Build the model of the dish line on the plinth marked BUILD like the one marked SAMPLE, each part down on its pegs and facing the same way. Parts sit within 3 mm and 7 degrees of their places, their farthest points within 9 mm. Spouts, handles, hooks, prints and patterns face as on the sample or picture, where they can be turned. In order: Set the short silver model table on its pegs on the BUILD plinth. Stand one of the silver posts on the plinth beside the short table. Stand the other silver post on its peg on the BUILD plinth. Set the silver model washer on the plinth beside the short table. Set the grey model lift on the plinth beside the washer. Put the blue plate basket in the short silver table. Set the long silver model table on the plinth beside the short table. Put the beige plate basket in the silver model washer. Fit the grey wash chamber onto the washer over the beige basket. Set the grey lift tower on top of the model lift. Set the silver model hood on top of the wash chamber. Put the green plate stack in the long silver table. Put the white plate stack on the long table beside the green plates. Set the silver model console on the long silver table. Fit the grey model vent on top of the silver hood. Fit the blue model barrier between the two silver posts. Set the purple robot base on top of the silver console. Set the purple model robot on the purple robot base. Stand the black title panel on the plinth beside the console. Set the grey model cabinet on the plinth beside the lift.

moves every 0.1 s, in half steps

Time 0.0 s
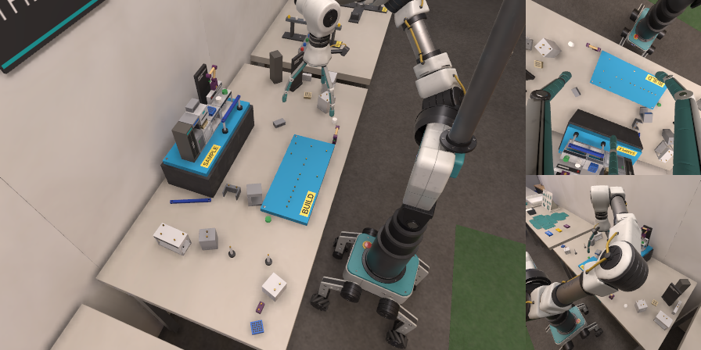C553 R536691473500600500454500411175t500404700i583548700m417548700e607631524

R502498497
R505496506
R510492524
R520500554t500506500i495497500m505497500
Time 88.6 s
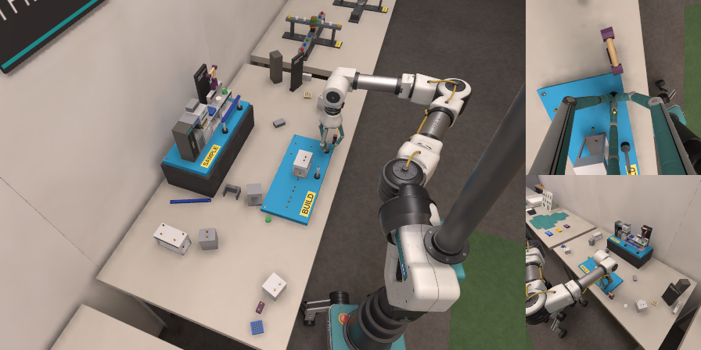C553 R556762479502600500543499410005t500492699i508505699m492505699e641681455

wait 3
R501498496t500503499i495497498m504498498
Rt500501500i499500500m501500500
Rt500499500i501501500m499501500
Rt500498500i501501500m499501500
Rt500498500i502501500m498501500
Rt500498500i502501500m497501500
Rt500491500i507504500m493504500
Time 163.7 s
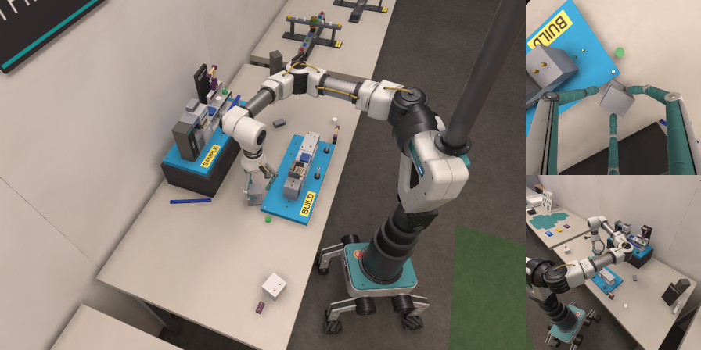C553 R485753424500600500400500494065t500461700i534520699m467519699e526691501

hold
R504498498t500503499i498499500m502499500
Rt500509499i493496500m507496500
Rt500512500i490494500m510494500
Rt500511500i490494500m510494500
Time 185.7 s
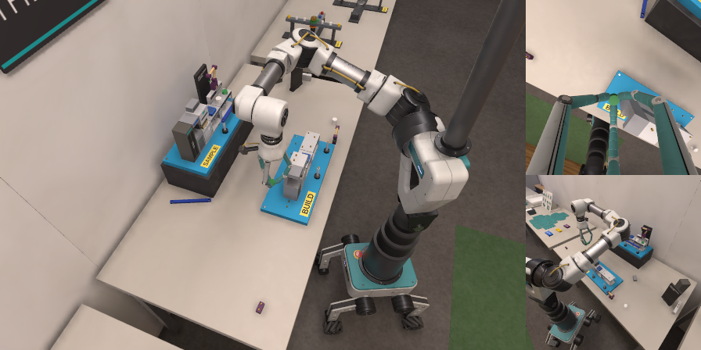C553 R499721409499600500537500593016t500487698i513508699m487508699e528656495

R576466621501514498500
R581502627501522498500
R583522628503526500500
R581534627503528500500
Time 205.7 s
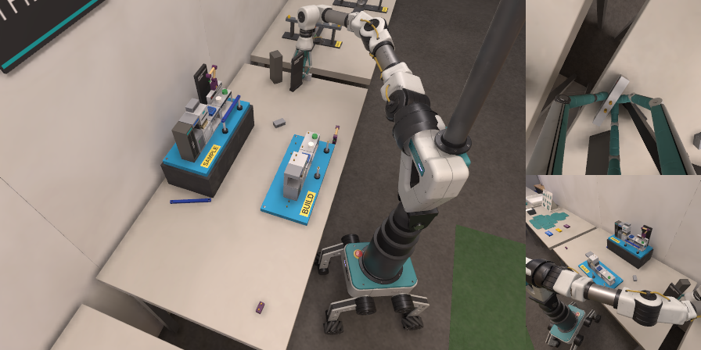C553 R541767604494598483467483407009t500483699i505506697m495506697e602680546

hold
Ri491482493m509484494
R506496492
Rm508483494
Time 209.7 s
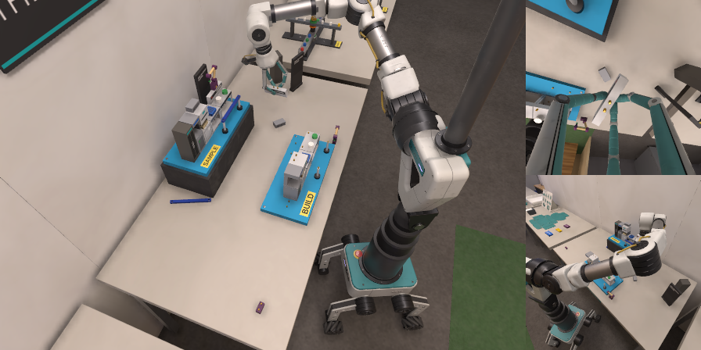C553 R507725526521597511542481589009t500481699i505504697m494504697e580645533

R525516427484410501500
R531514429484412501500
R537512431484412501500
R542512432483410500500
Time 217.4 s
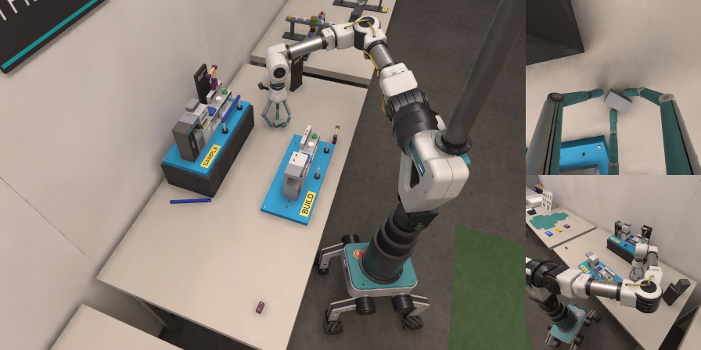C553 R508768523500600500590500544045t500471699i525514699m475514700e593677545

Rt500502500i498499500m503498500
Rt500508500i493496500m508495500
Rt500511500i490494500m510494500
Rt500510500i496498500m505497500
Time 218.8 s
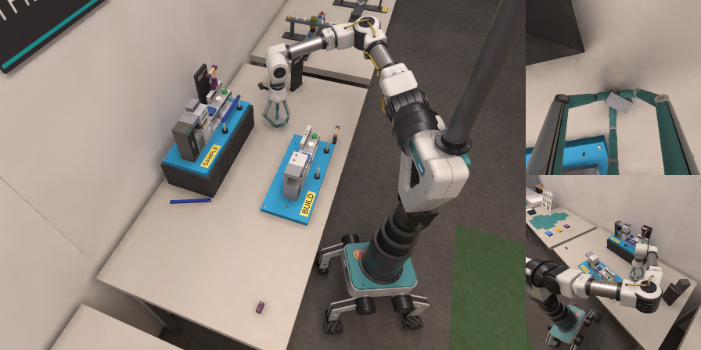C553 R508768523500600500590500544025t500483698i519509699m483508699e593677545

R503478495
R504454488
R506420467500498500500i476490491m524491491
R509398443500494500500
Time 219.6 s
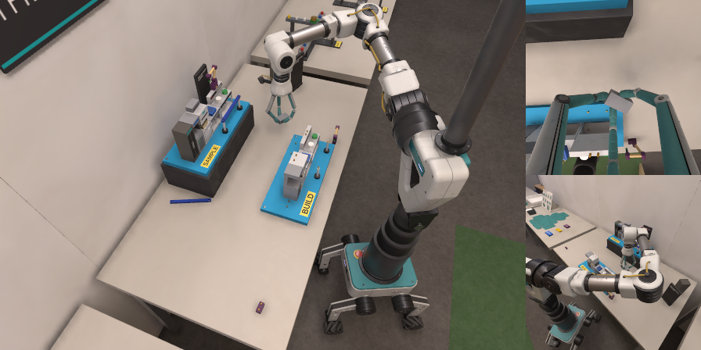C553 R511741500499600502580499560025t500483698i519510699m483509699e590664542

R521424355500456500500
R520430352500456500500t500512496i476491491m524492491
R521432350500456500500
R521434350500456497500e443418439
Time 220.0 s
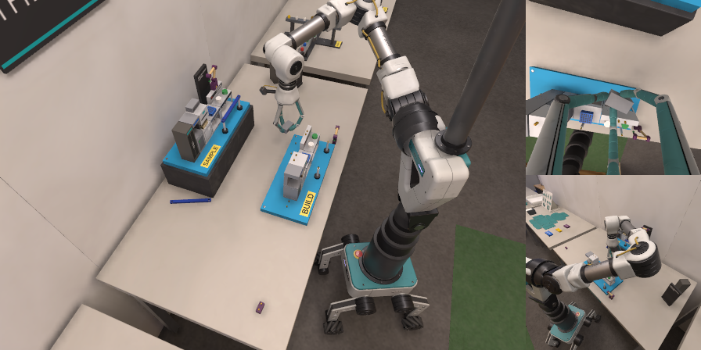C553 R514729474499600503561498579025t500484698i519510699m484510699e581645533

R522436349500458497500e442424434
R522442349498460499500e441432428
R521456355498470499500
R520474366498480499500
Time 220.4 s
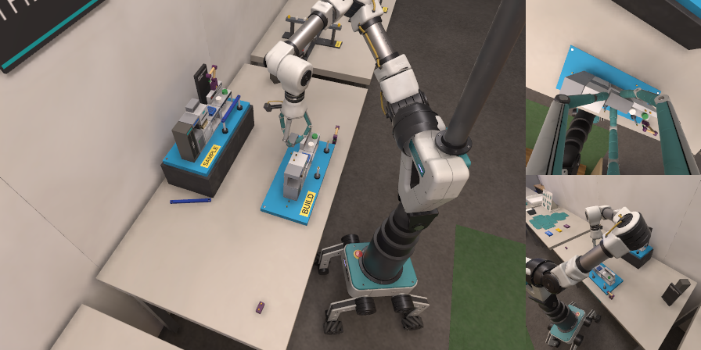C553 R518719448500600504542497591025t500484698i519510699m484510699e569630518

R514500402t500511497i475492491m524492492
R510520438497496500500
R507520473
R503510492
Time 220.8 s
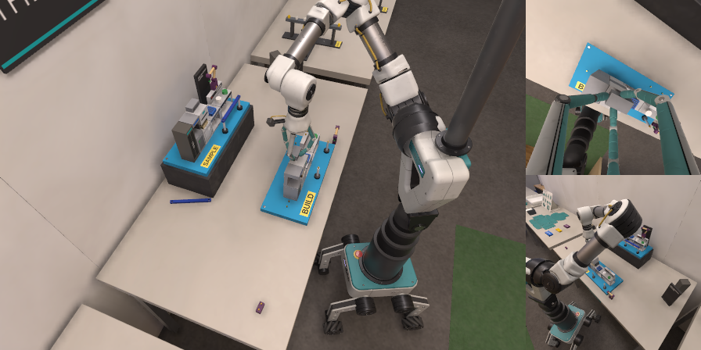C553 R519722437500600503539497592025t500484698i518511699m483510700e562624509

hold
hold
hold
R502498497t500509497m525492491
R501502496504500498500e487508498
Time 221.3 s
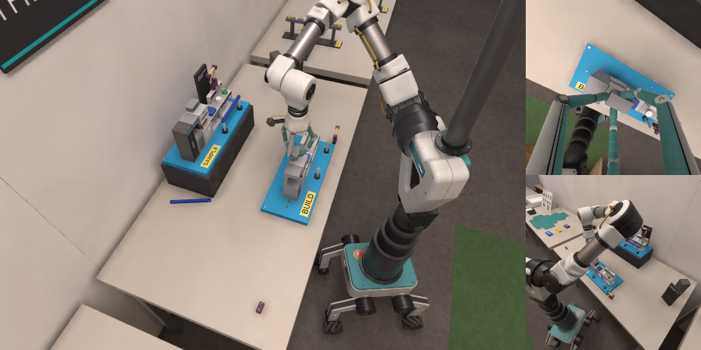C553 R519722437500600502539498592025t500484698i518511699m483510700e562625509

R500508493506498495500e474512491
R500510493506498495500e473514493
R501512496e480518500
R502510497e487518508
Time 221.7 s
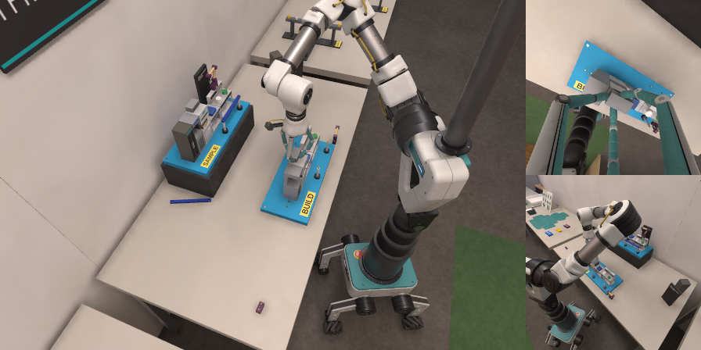C553 R519724437503600505538494592025t500484698i518511699m483510700e558626508

R503512500e491516509
R501512498e495512506
R502512497t500508498i475491491m526493491e497510505
R502510497
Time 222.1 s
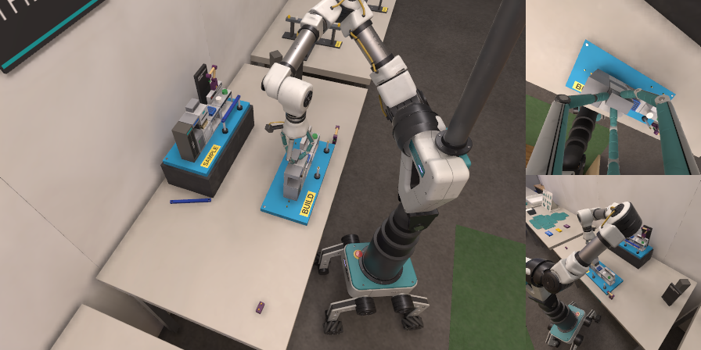C553 R519726437503600506538494592025t500484698i518511699m483510700e557628508

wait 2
R501502498t500505499i482493494m518495494
R501498498t500501500i495498499m505498499
Rt500499500i501500500m499500500
R501496498t500499500i501501500m499501500
R502480501t500498500i501501500m499501500
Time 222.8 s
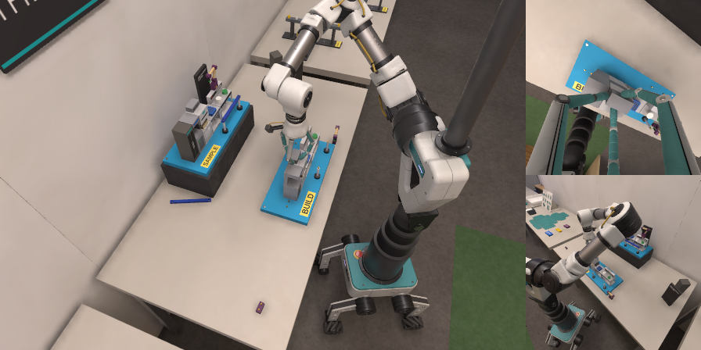C553 R519726437503600506538494592029t500483698i520512700m482511700e557628508

R500458507t500498500i501501500m499501500
R492432529t500493500i505503500m495504500
R478422558t500492501i504502500m494504500
R464448595t500493501m495502500
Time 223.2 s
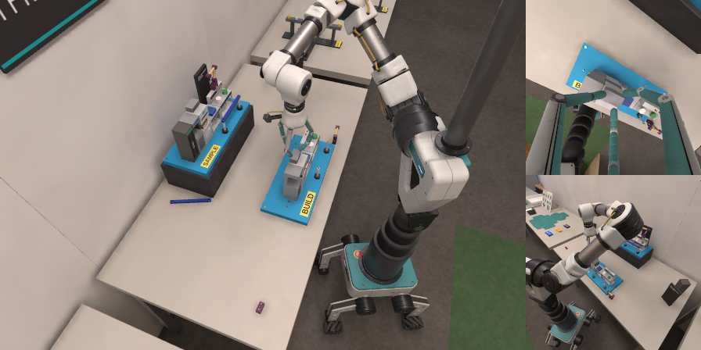C553 R517717442502600505538494592041t500476698i524515700m477515700e562627512

R453488621t500496501e536554570
R451526627e527566569
R454544615e520564558
R471546582t500499500m501499499
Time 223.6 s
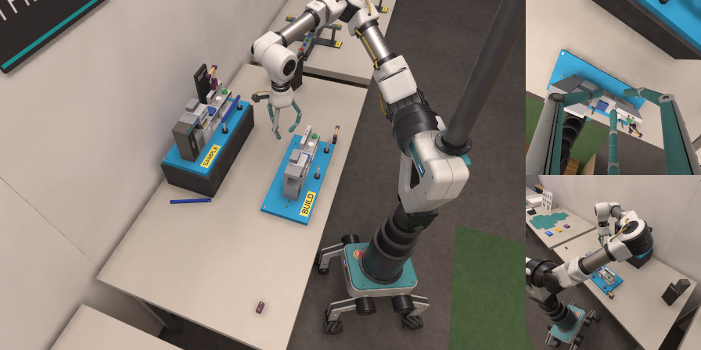C553 R508718463503600505538495592045t500472699i525515700m475515700e568637523

R483540547
R494526518
hold
R501500498
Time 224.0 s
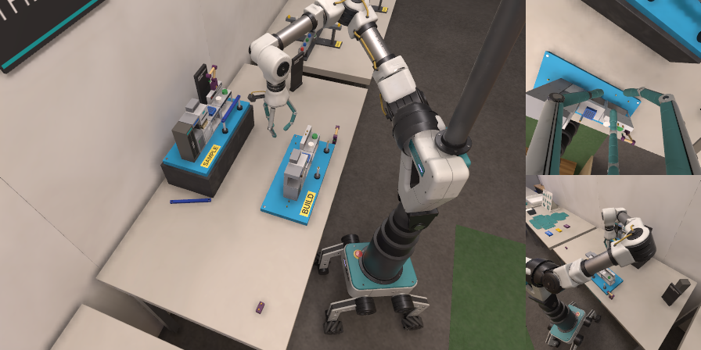C553 R506724470503600505538494592044t500471699i525515700m476514699e569641526

hold
hold
B501502500
B503509500
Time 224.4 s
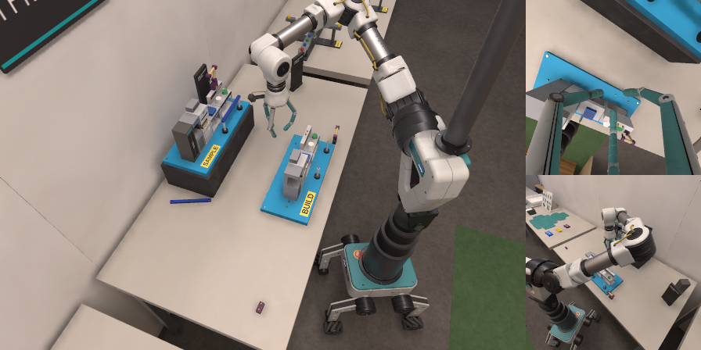C553 R505724470502600505538494592044t500471699i525515700m476514699e569641526

B506520500
B510530500
B513540500
B515548500
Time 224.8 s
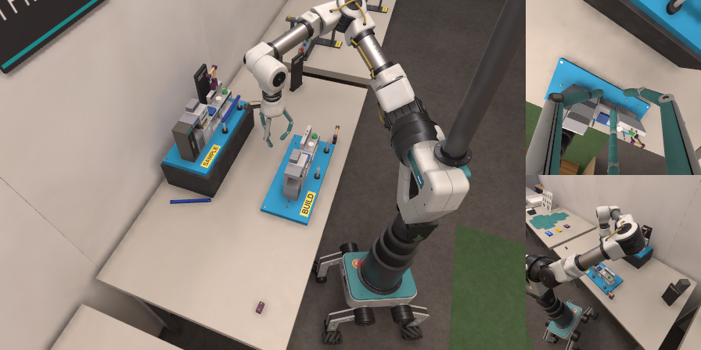C553 R501724456503600505538494592044t500471699i525515700m476514699e564640513

B517554499
B519558499
B521561500
B521563500
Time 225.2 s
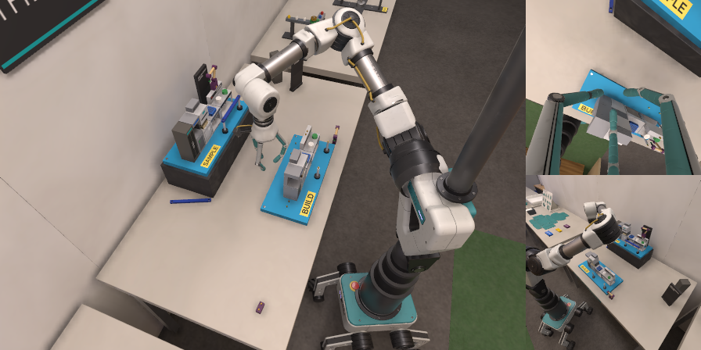C553 R494724429502600506538494592044t500471699i525515700m476514699e557640487

B521563500
B520562500
B519559500
B518554500
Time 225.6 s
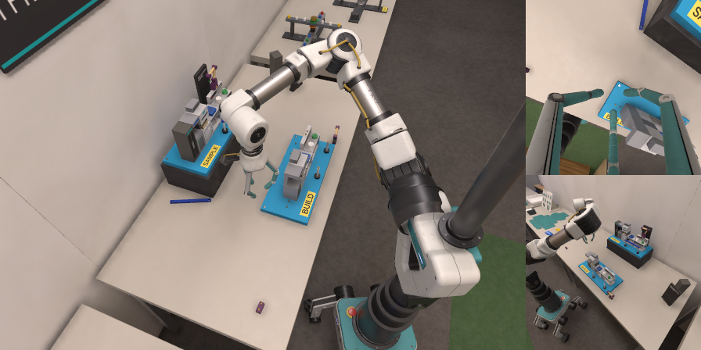C553 R487724405503600506538494592044t500471699i525515700m476514699e550640461

B516547500
B513539499
B510530499
B507521500
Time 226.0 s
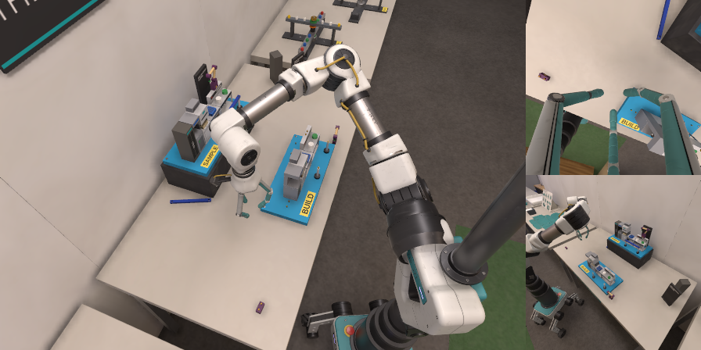C553 R481724386503600506538494592044t500471699i525515700m476514699e546641444

B503510500
hold
hold
hold
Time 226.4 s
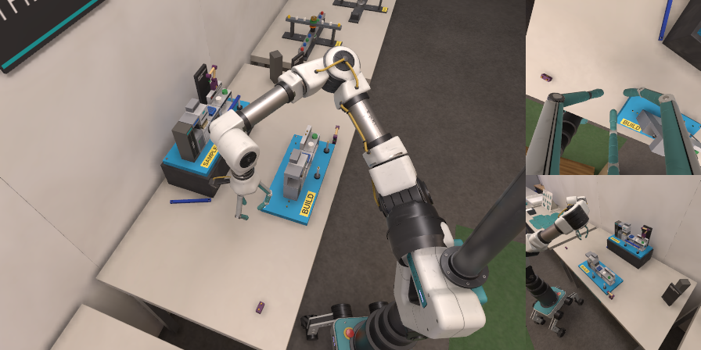C553 R481724386503600505538494592044t500471699i525515700m476514699e545641442

hold
hold
hold
hold
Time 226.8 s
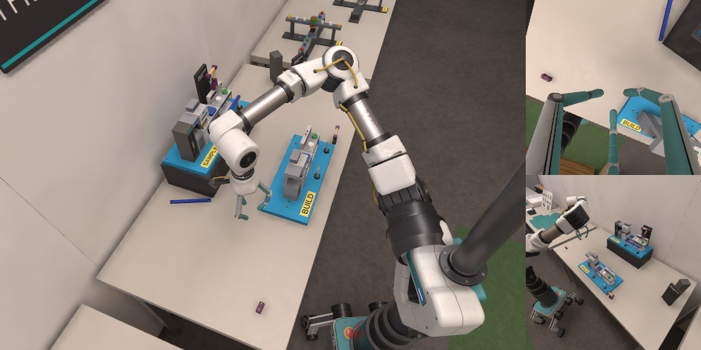C553 R481724385503600505538494592044t500471699i525515700m476514699e545641441

hold
hold
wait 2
R502496501
R501494506500502500500
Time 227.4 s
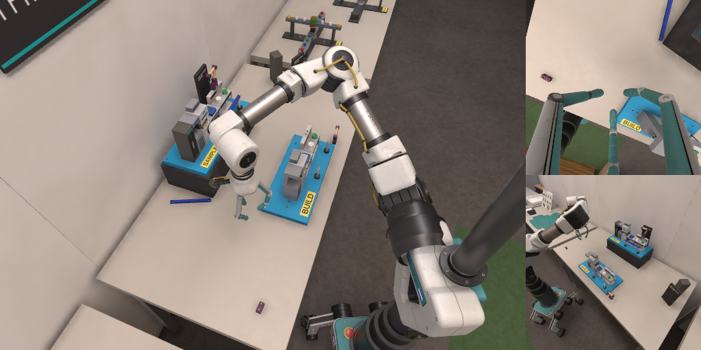C553 R481724386503600505538494592044t500471699i525515700m476514699e545641441

R502492511500504503500
R503492517500506503500e517504510
R504490522500508503500e523500512
R503486527499508504500e527504514
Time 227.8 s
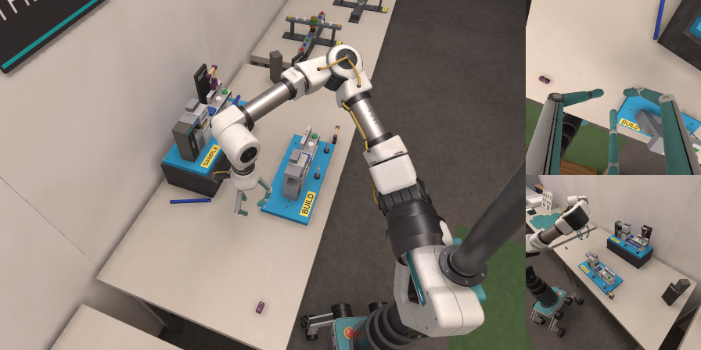C553 R481723389501600505542495591044t500471699i525515700m476514699e547641442

R504486532499510504500e532506518
R505484538499512504500e535510520
R505484541499514504500e536510521
R506484543498514506500e541514522
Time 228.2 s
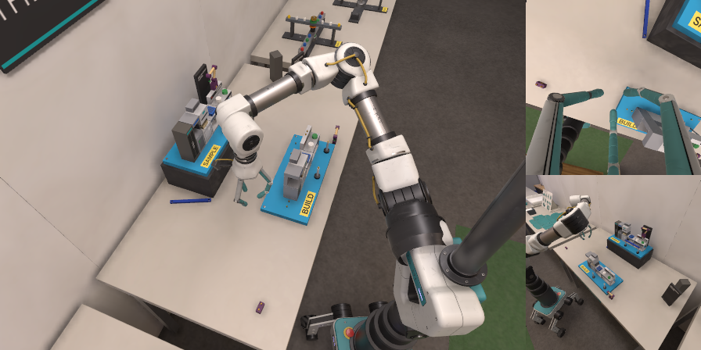C553 R481720396499600504549497587044t500471699i525515700m476514699e553642445

R509484546497514505500e544516524
R509486549495516506500e547520524
R511486550495516506500e549524525
R514490549494516505500e549528525
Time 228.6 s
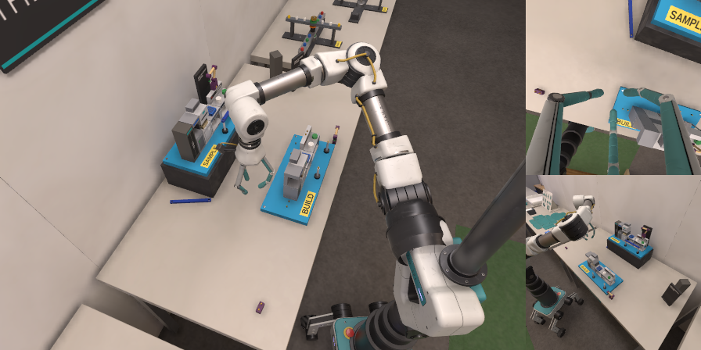C553 R482718405495600501557502582044t500471699i525515700m476514699e562644449

R515492548494516505500e547534527
R515494545492516504500e545540527
R514498542491516506500e544542524
R514502539489516505500e544546524
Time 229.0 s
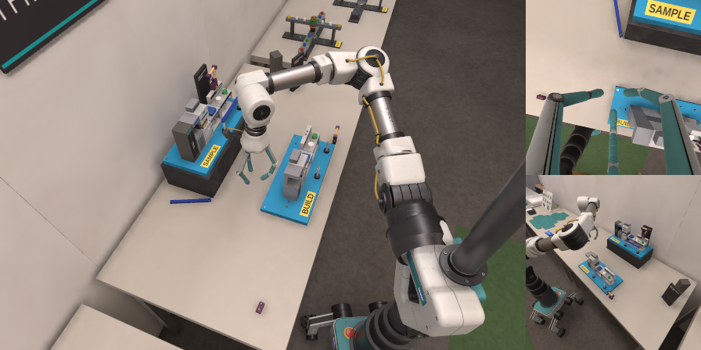C553 R484718413492600496565509576044t500471699i525515700m476514699e570650454

R512506535487516505500e540552524
R511508530487514505500e535558523
R508512523487512505500e529562521
R507516515485508504500e519566518
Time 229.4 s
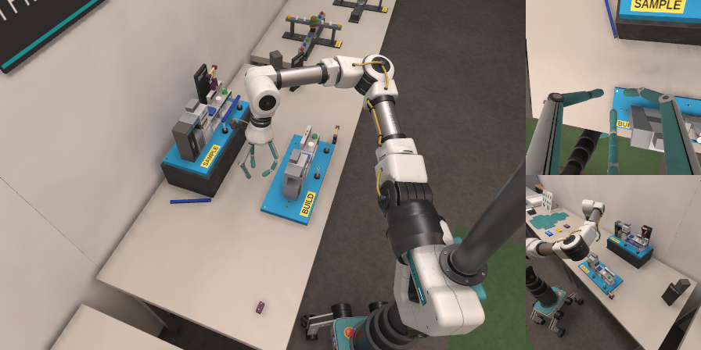C553 R486720419488598488571517569044t500471699i525515700m476514699e577660458

R503518507485506504500e513568517
R497520498485506504500e507570515
R493520490486504502500e496570512
R487518481484500501500e484566508
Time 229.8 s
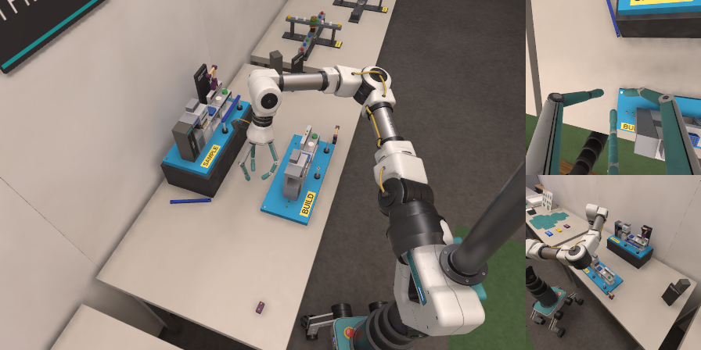C553 R485724418485596478572526564044t500471699i525515700m476514699e578672460

R483518473484498501500e478566506
R478518465484496501500e473560503
R477516456487494501500e467556501
R475512450487492501500e460548498
